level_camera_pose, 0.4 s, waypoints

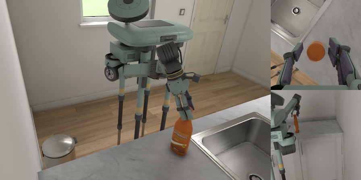R 242 460 670, 45 87 -22, -45 0 -89, 62. Camera 679, 3 49 87, 100 -7 0
R561615418545587478455500411062

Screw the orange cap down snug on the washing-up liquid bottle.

R560615418544587477454500411058
